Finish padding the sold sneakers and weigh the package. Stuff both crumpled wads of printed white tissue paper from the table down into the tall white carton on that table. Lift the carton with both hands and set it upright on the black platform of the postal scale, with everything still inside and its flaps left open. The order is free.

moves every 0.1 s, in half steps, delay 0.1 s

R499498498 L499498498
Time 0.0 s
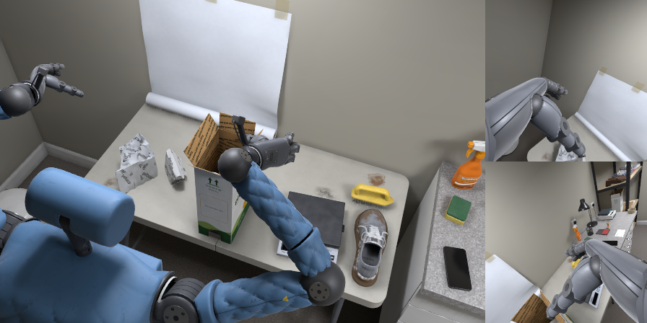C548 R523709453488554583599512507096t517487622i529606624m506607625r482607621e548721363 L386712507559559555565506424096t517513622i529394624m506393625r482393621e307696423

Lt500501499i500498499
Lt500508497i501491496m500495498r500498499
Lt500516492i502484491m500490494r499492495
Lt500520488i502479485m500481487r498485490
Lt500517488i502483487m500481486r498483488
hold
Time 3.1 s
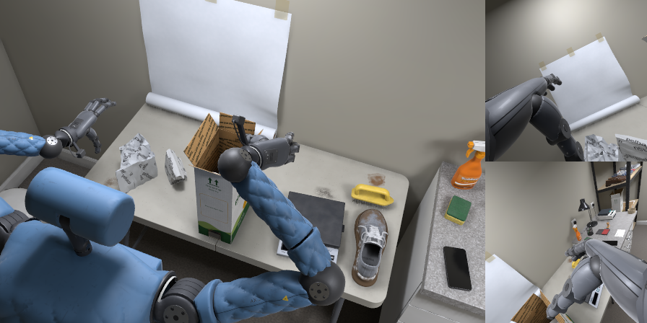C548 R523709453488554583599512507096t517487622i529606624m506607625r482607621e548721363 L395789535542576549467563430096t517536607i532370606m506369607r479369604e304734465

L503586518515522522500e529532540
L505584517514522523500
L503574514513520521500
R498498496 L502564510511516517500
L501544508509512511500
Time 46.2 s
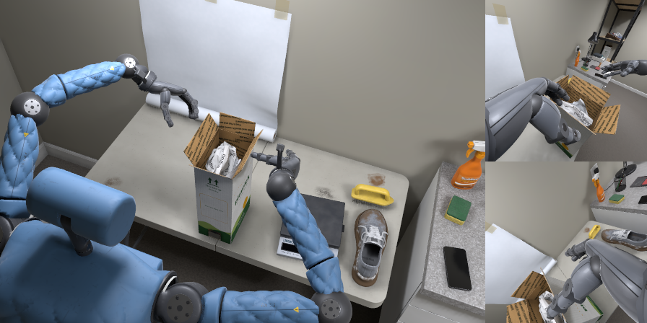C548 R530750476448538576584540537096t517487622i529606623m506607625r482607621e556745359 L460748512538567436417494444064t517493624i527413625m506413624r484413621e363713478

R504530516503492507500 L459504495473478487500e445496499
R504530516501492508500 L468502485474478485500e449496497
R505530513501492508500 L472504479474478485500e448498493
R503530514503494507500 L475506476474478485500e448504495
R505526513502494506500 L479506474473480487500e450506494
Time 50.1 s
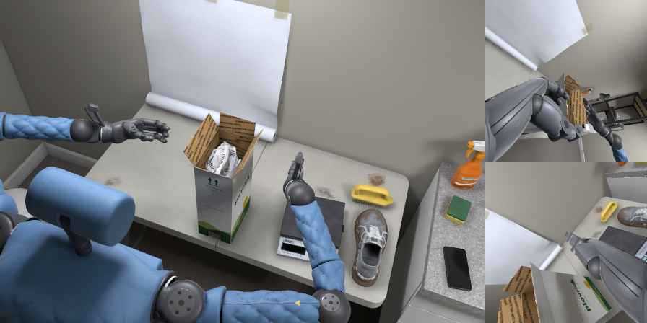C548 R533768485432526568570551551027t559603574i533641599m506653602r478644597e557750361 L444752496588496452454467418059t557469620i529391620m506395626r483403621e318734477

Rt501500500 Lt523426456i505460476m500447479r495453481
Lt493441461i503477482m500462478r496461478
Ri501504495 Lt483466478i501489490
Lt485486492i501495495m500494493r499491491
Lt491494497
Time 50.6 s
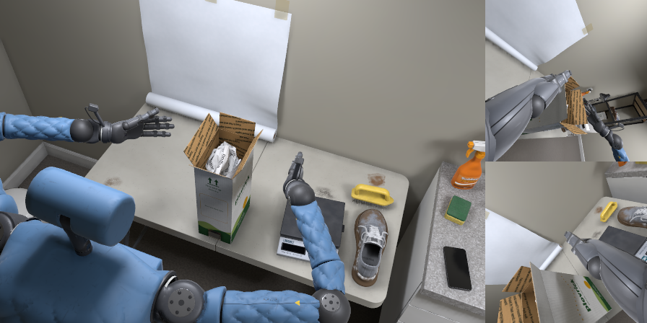C548 R533768485432526568570551551027t560602574i533640601m506653602r478644597e557750361 L444752496588496452454467418030t563400576i533358598m506348603r478357599e318734477

R497498499t499501500 L498500496
R497506499t498501500e500514506 L499508498i500499499e504512505
R497520499e503534507 L500518500497500499500i500500499e502522506
R500532500e505550507 L498530501e503532507
R500538500t498501500e505558507 L499538498500500500500e499542509
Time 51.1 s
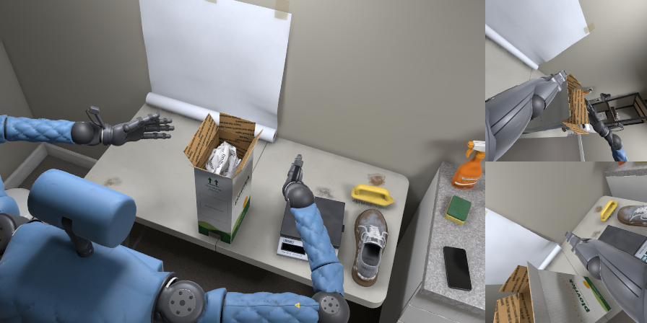C548 R533772485432526568570551550027t559603574i533640600m506653602r478644597e557757362 L444756496588496452454465418028t558397574i533357596m506347601r478356597e318739477

R499546498500500500500t499500500e505560507 L499546498e499554513
R497546497e505554507 L499548498e499556513
R497542499t501500500i500500499e505552507 L497544499i500500501e498554512
R499542498t501500500e506556509 L499544498e499556513
R499542498i500500499e505556507 L499542498e501556513
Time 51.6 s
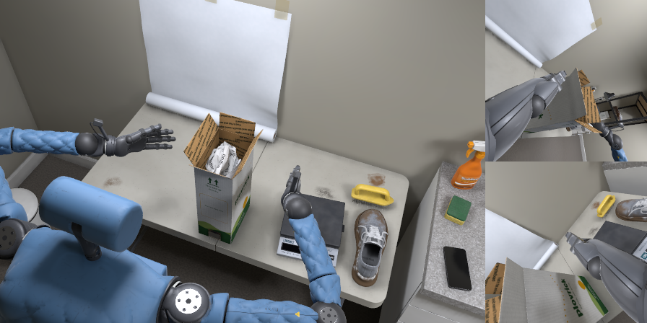C548 R533786485432526568570551550026t559603574i533638602m506653602r478644597e558772363 L445769496588496452454466418028t558397574i533357596m506347601r478356597e317754480

R499540498t499500500i501504495e506552509 L499540498e499556513
R497542499t501500500e506552509 L498542496e499562513
R497544499t499500500e506554509 L498544496e500564515
R499542498498500501500e506552509 L499542498e500564515
R499542498e505552507 L499542498e500570515
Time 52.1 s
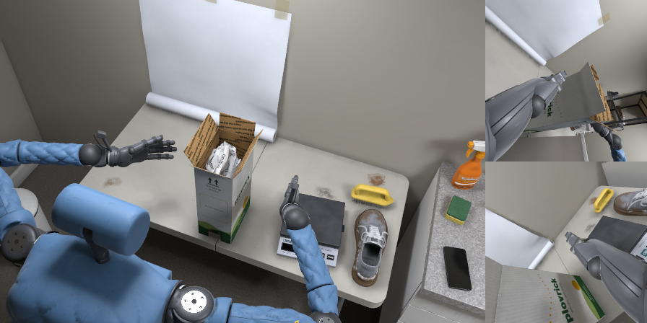C548 R533799485432527568570552550026t558603574i533640601m506653602r478644597e560786363 L445783497588496452454466418028t558397574i533357597m506347601r478356597e316772484

R497538499e505550507 L498542496e500570515
R497538499e505548507 L498540496e500566515
R497540497e504548505 L498540496e500572515
R498540496e504546505 L500540496e502574516
R498536496e504544505 L498538496e502572514
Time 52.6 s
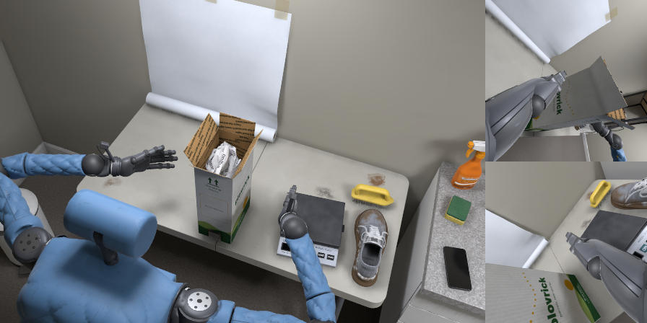C548 R533810485432527568570552550026t558603574i533640601m506653602r478644597e561799364 L445794497588496452454466418028t558397574i533357597m506347601r478356597e315792487

R497532497e504542505 L498534496e502570514
R497530497502500499500e504542505 L498530494e503570514
R497522497e504540505 L498524494e504566516
R498512496e504532505 L498514494e505556513
Le506538509
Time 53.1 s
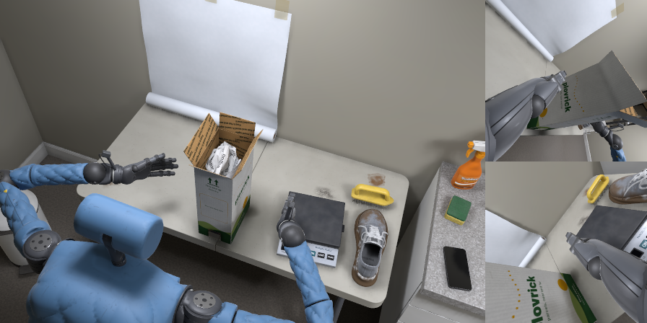C548 R533818485432526568570551550026t558603574i533640601m506653602r478644597e561809364 L444802496588496452454466418028t558397574i533357597m506347601r478356597e315809491

R498496496
hold
hold
hold
R494500500 L503498497
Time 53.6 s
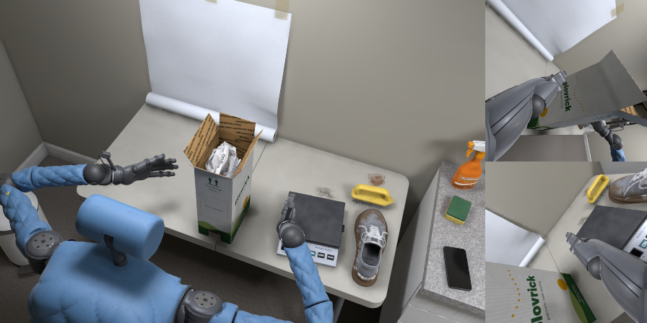C548 R533817485432526568570551550027t558603574i533640600m506653602r478644597e561809364 L444801496588496452454466418028t558397574i533357597m506347601r478356597e315811491

R486498503 L508498493
R475498508 L513500490
R464500513 L520500490
R451500518 L528498489
R442498522 L535498486
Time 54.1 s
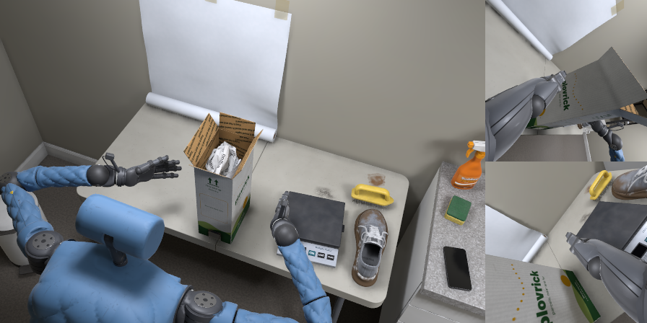C548 R525818488432526568570551550027t558603574i533640600m506653602r478644597e563812370 L449801494588496452454466418028t558397574i533357597m506347601r478356597e320813494

R434500525502498499500 L543498483
R433500525 L546496479
R434500525 L544498480
R438498523 L536498483
R447498519 L529498486
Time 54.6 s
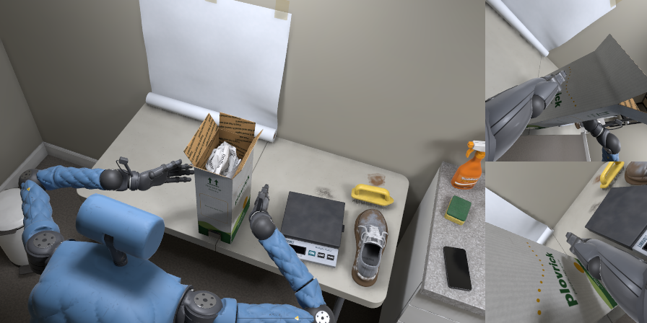C548 R508818495431526568569551551027t558603574i533640600m506653602r478644597e563819388 L461801489588496452454466418028t558397574i533357597m506347601r478356597e334818501

R459500515 L523498488
R471498509 L516498491502500499500e520502507
R483498505 L509498494e510500504
R489498500 L503498497e505500502
hold
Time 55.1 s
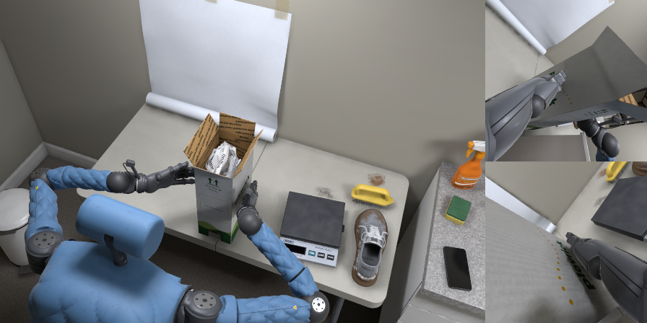C548 R501818498431526568570551551027t558603574i533640600m506653602r478644597e561822396 L465802488588496452454466418028t558397574i533357597m506347601r478356597e340819503

hold
L498498496
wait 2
R500498500
hold
R499498498
R499498498
